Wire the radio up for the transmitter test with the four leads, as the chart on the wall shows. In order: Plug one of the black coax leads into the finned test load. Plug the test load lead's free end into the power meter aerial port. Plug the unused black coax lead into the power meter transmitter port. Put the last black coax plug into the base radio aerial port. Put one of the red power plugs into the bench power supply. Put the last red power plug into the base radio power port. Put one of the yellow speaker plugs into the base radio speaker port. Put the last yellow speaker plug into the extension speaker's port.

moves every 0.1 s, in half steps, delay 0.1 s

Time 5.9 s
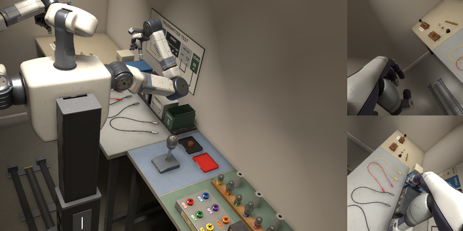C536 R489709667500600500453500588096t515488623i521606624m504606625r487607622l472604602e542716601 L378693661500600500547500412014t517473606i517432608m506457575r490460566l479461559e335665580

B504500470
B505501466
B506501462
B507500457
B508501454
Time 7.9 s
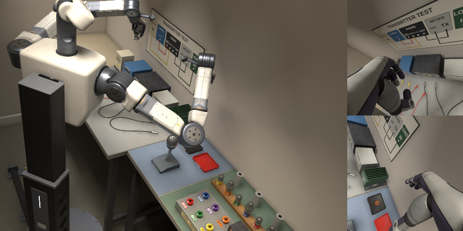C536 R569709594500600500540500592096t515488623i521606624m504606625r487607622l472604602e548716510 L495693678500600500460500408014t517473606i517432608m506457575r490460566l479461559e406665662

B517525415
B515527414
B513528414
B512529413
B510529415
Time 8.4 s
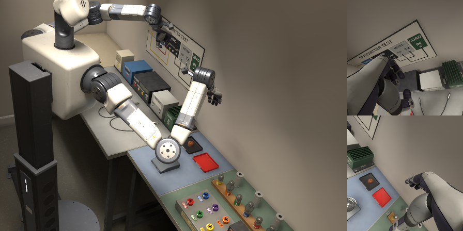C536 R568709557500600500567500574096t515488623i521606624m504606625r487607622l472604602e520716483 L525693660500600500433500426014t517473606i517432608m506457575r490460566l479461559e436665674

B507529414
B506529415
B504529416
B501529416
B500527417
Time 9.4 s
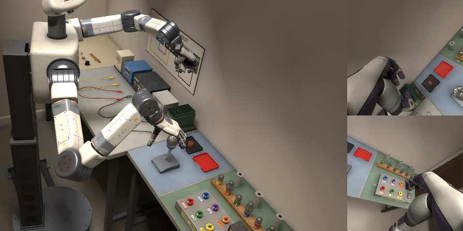C536 R520709488500600500598500519096t515488623i521606624m504606625r487607622l472604602e437716457 L546693597500600500402500481014t517473606i517432608m506457575r490460566l479461559e481665661

B493517430
B493516432
B493514435
B493512438
B493510441
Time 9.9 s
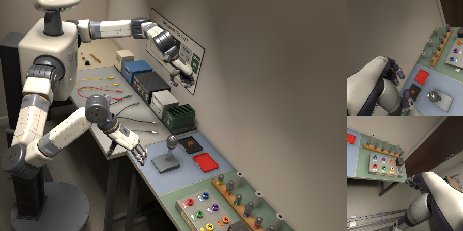C536 R485709467500600500600500493096t515488623i521606624m504606625r487607622l472604602e398716458 L538693565500600500400500507014t517473606i517432608m506457575r490460566l479461559e493665643

B493509445
B494508448
B495507451
B495505455
B495504460
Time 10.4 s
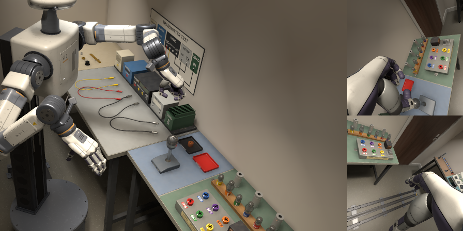C536 R455709455500600500596500473096t515488623i521606624m504606625r487607622l472604602e369716463 L527693540500600500404500527014t517473606i517432608m506457575r490460566l479461559e497665626

B496504464
B497503467
B497502471
B498502476
L500500500 B498502481
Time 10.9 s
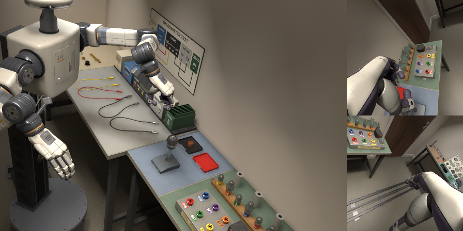C536 R434709449500600500592500461096t515488623i521606624m504606625r487607622l472604602e352716468 L517693525500600500408500539014t517473606i517432608m506457575r490460566l479461559e499665615

B498500485
B499500489
B500501494
hold
hold
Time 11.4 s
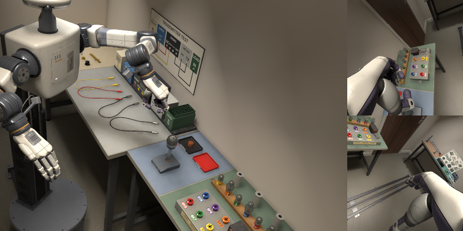C536 R427709448500600500590500457096t515488623i521606624m504606625r487607622l472604602e347716469 L513693519500600500410500543014t517473606i517432608m506457575r490460566l479461559e499665611

hold
hold
hold
hold
hold
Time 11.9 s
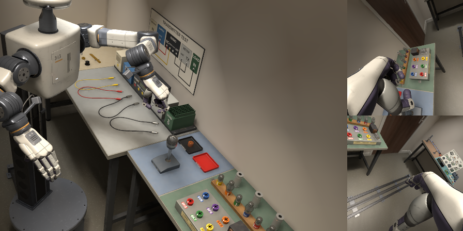C536 R428709448500600500590500457096t515488623i521606624m504606625r487607622l472604602e347716469 L513693520500600500410500543014t517473606i517432608m506457575r490460566l479461559e499665611

hold
L500500498
L495504495496500502500
L488508485491500507500
L481514478486500514500
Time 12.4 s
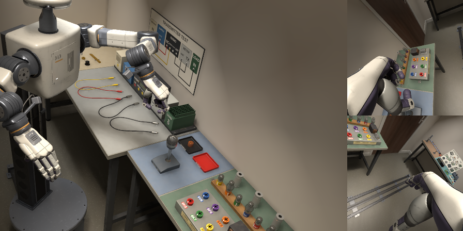C536 R428709448500600500590500457096t515488623i521606624m504606625r487607622l472604602e347716469 L512694519499600498410500543014t517473606i517432608m506457575r490460566l479461559e499666611

L474518469478500519500
L467520462473500523500
L458520455467500530500e506532499
L450516450464498537500
L443512448459496545500
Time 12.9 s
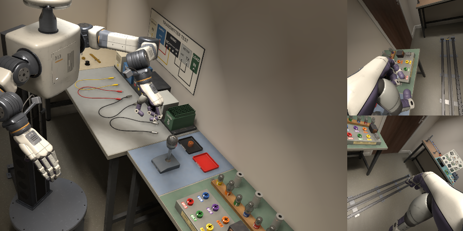C536 R428709448500600500590500457096t515488623i521606624m504606625r487607622l472604602e347716469 L503698508478594475410491544014t517473606i517432608m506457575r490460566l479461559e500675611

L437504447456494552500e507558505
L436494449453492560500e505560505
L438480453452490568500e500572504
L441468459449488579500e499578508
L450452466448486587500e495580511
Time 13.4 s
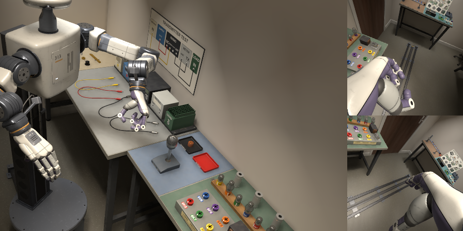C536 R428709448500600500590500457096t515488623i521606624m504606625r487607622l472604602e347716469 L485695493441553440420463547014t517473606i517432608m506457575r490460566l479461559e501692612

L465440478449484595500e489588511
L485430494450486603500e484594514
L507424511449486611500e480594519
L534424528449488615500e475594523
L560430545446490621500e469594524
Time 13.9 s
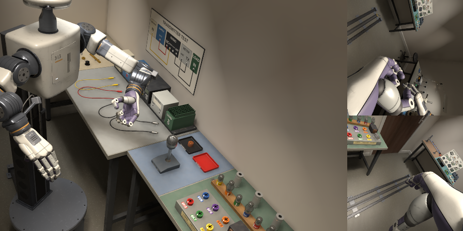C536 R428709448500600500590500457096t515488623i521606624m504606625r487607622l472604602e347716469 L481674490444461427463432564014t517473606i517432608m506457575r490460566l479461559e497715616

L582438563444494624500e463592525
L598452581442498624500e456588521
L610468596436502624500e450584520
L620488609430506623500e444578517
L625514622424508622500e439574515
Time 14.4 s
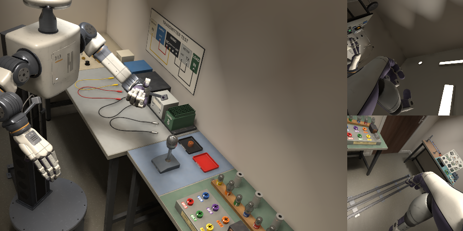C536 R428709448500600500590500457096t515488623i521606624m504606625r487607622l472604602e347716469 L508659512527410465524471593014t517473606i517432608m506457575r490460566l479461559e485737622

L623540632417508617500e437570516
L617572639415504611500e435566516
L608600644409500602500e433560516
L592624648405494594500e429556517
L574640648404488586500e427550517
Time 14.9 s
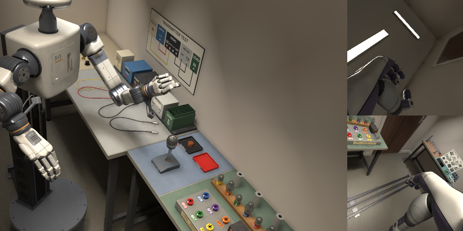C536 R428709448500600500590500457096t515488623i521606624m504606625r487607622l472604602e347716469 L541678550595471513510566574014t517473606i517432608m506457575r490460566l479461559e469753627

L552650645404480576500e429544515
L531658643406472570500e431538512
L510662638407464564500e433532510
L491656628414456555500e436526508
L474650620419450548500e440520505
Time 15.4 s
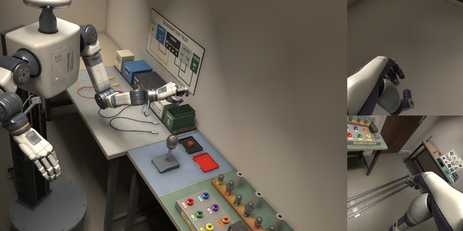C536 R428709448500600500590500457096t515488623i521606624m504606625r487607622l472604602e347716469 L550722588584550523450586495014t517473606i517432608m506457575r490460566l479461559e451763631

L459644612426446541500e444518503
L446634601434442536500e446514502
L436620590444442533500e452510502
L429608581451442530500e456508501
L426594569459444525500e460508501
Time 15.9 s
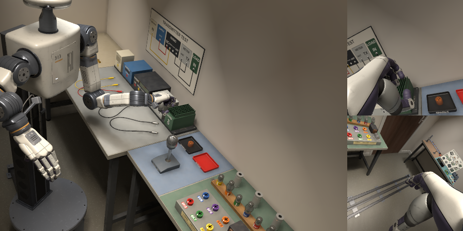C536 R428709448500600500590500457096t515488623i521606624m504606625r487607622l472604602e347716469 L536758615551585513448543426014t517473606i517432608m506457575r490460566l479461559e436767634

L427580559466448522500e464506502
L431566549474454519500e470504502
L436554540480458517500e474502501
L446542533486464514500e478500501
L453534526489470511500e484500500
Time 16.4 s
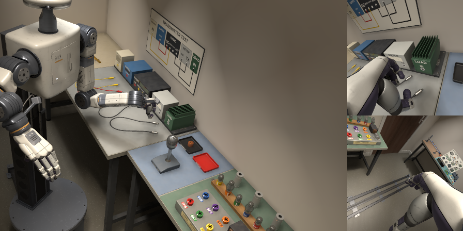C536 R428709448500600500590500457096t515488623i521606624m504606625r487607622l472604602e347716469 L516778628532595507482513403014t517473606i517432608m506457575r490460566l479461559e428768635

L462526521491476509500e488500501
L473516513495484507500e492500501
L487508506497492504500e498500498
L494504503
L498500500500498502500
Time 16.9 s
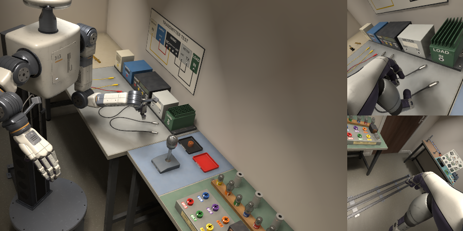C536 R428709448500600500590500457096t515488623i521606624m504606625r487607622l472604602e347716469 L509783632525597506497506400014t517473606i517432608m506457575r490460566l479461559e425769635

L500500500
hold
hold
L509516505e506500519
L517536510e512502535
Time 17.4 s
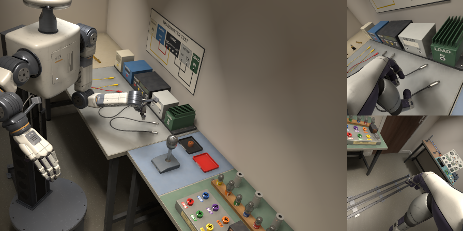C536 R428709448500600500590500457096t515488623i521606624m504606625r487607622l472604602e347716469 L509783632524597506498507400014t517473606i517432608m506457575r490460566l479461559e426768636

L526558515e512502533
L531572520
L535576522
L533574520
L526558515
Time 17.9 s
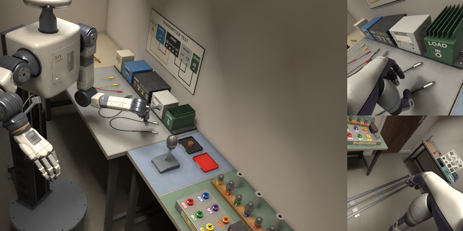C536 R428709448500600500590500457096t515488623i521606624m504606625r487607622l472604602e347716469 L516800637524597506498507400014t517473606i517432608m506457575r490460566l479461559e429769641

L518540512
L509520505
L502506502
hold
hold
L498478498
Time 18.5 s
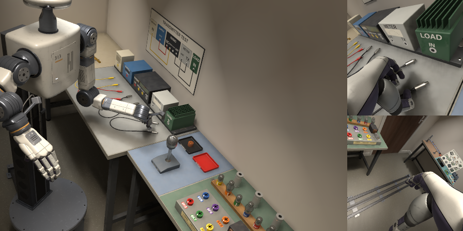C536 R428709448500600500590500457096t515488623i521606624m504606625r487607622l472604602e347716469 L519807639524597506498507400014t517473606i517432608m506457575r490460566l479461559e430769641

L491462495500502500500
L470472483500512500500e473502513
L446496472500520500500e448502522
L431514464500524500500e430500524
L431524462500524500500e428498523
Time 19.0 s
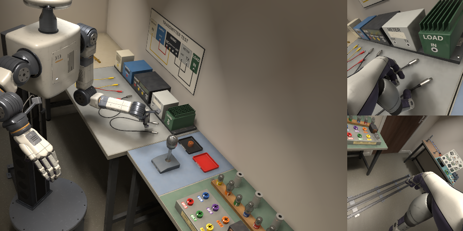C536 R428709448500600500590500457096t515488623i521606624m504606625r487607622l472604602e347716469 L512803635525597504488507401014t517473606i517432608m506457575r490460566l479461559e421769644

L442526467500522500500
L459520477500516500500
L480510488
L494504497
L500500500
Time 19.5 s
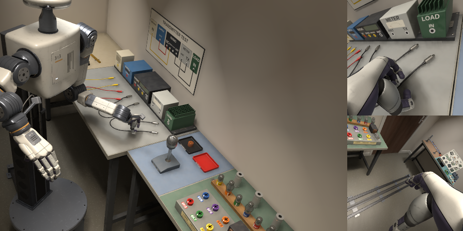C536 R428709448500600500590500457096t515488623i521606624m504606625r487607622l472604602e347716469 L501807628525597501475507404014t517473606i517432608m506457575r490460566l479461559e411768647

hold
hold
L519502510500494500500
L543504519500488500500
L561506525500484500500
L570508530500482500500
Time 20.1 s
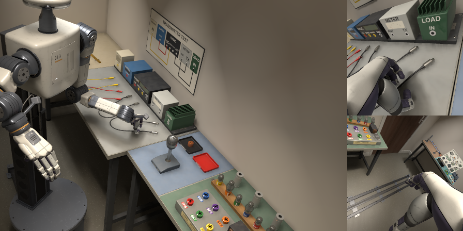C536 R428709448500600500590500457096t515488623i521606624m504606625r487607622l472604602e347716469 L508808632525597502482507402014t517473606i517432608m506457575r490460566l479461559e418769645

L575508533500480500500e573500485
L572510532500480500500e575498487
L557522525500484500500
L536538516500490500500
L517538508e519496504
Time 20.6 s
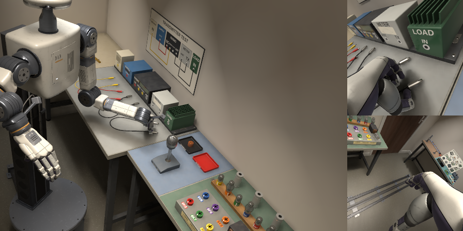C536 R428709448500600500590500457096t515488623i521606624m504606625r487607622l472604602e347716469 L524814639524597506496507400014t517473606i517432608m506457575r490460566l479461559e434768641

L504528502e510498513
L500524500e506500515
L498522500e506500513
L500512500e503500510
hold
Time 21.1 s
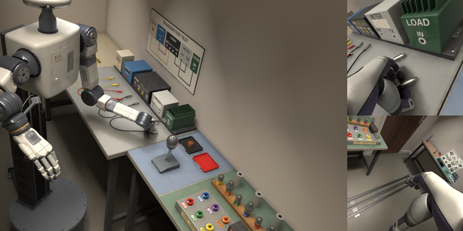C536 R427709448500600500590500457096t515488623i521606624m504606625r487607622l472604602e347716469 L524818639525597506497507400013t517473605i517432608m506457575r490460566l479461559e436768644

L500510502
Lt500502502
hold
Lt500497502i500505500
Le503498510
Li501505500
Lt500497501i500505500
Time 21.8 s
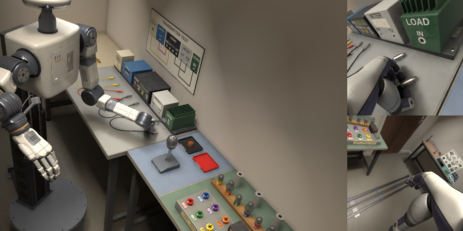C536 R427709448500600500590500457096t515488623i521606624m504606625r487607622l472604602e347716469 L525818639525597505496506400010t517471605i518436608m506457574r490460566l479461559e436768645

Li501505500
Lt500501501i500505500
Lt500503501i501505500
Li501505500
Lt500501501i500501499
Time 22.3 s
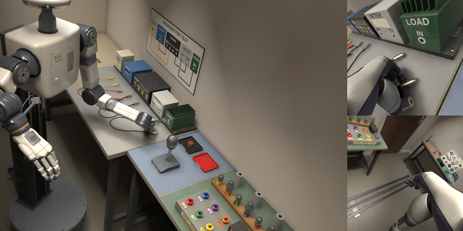C536 R427709448500600500590500457096t515488623i521606624m504606625r487607622l472604602e347716469 L525819639525597505497506400006t517471605i519443608m506457574r490460566l479461559e437768646

Lt501488497i502510493m500500498r500500499l500500499
Lt502477490i504519485m500500497r500500497l500500497
Lt504470484i506524479m500500497
Lt504473484m500500497r500500497l501499497
Lt504472482i506527478m500500497r500500497e506500513
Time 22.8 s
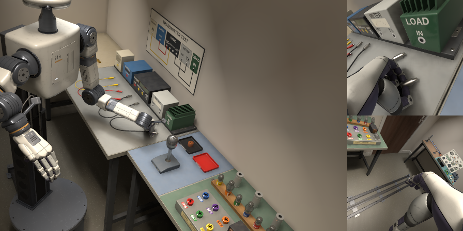C536 R427709448500600500590500457096t515488623i521606624m504606625r487607622l472604602e347716469 L525819639525597505497507400001t518467605i519444607m506457571r490460563l479461557e437768646

Lm500500497r500500497l501499498
Lt503474482m500500497r500500497l500500498
hold
Li507529476m500500497r500499497l500500498
L498494504
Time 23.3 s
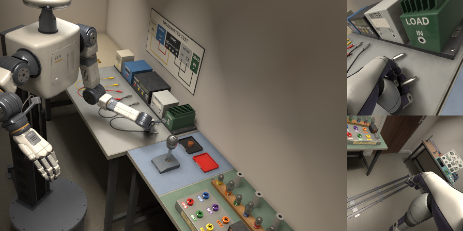C536 R427709448500600500590500457096t515488623i521606624m504606625r487607622l472604602e347716469 L525819639525597506497507400000t518465605i519442608m506457567r491460559l479460553e437768647

L498474504m500500497l500499498
L500456502t503477483i507529477m500499498r499499499
L500448500t502480487i506526482m500499498r499499498l500499498e503498508
L498456498500492500500t502484490i505523485m500499497r500499498e510498499
L500474498500480500500t501488493i504519488r500499498
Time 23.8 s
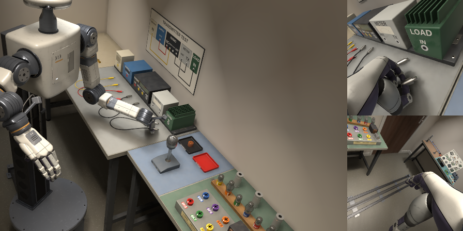C536 R428709448500600500590500457096t515488623i521606624m504606625r487607622l472604602e347716469 L524810639524597506497507400001t518465605i518442609m506456563r490458556l478458550e438768648

L500488500500470500500t501490494i504518489m500499499r500498499l500499499
L500494500500466502500l500499500
L500496498500466502500
L500498500500466502500
L500500502500466502500e525488459
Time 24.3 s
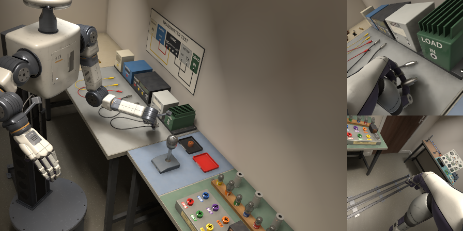C536 R428709448500600500590500457096t515488623i521606624m504606625r487607622l472604602e347716469 L524807639521597512524507403002t518466606i518443609m506455561r490457555l478457550e444766639

L504500502500466502500
L506500503500468502500
L513502507500474500500m500500501r500500501l500501501
L520502512500482500500
L526504517
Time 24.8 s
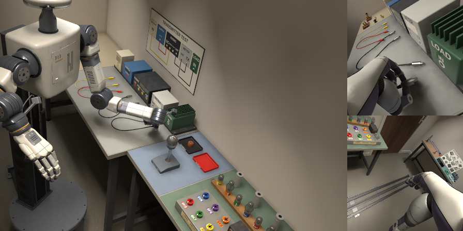C536 R428709448500600500590500457096t515488623i521606624m504606625r487607622l472604602e347716469 L526808641516597517550507414002t518466606i518443609m506455562r490457555l478458550e452763632

L524502517
L513502508
hold
hold
hold
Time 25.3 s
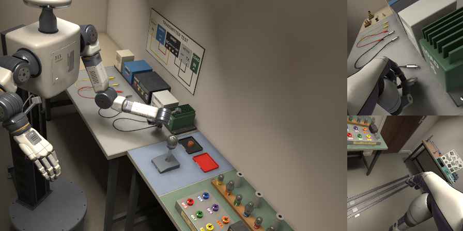C536 R428709448500600500590500457096t515488623i521606624m504606625r487607622l472604602e347716469 L530808643515597517551507415002t518466606i518443609m506455562r490457556l478458551e455762632

L511500509500498498500
L524500517502498498500
L531500520502498498500
L530500517502498498500
L524500511
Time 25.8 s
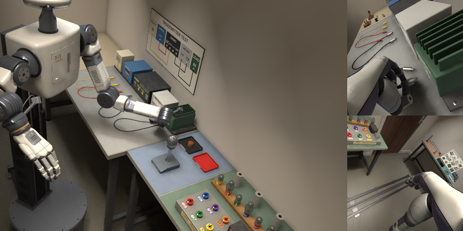C536 R428709448500600500590500457096t515488623i521606624m504606625r487607622l472604602e347716469 L534808647517597519553507415002t518466606i518443609m506455562r490457556l478458551e460760633

L517500510500500498500
L511500509
L511500507
L511500505t500489493i504517490l501500500
L511500505
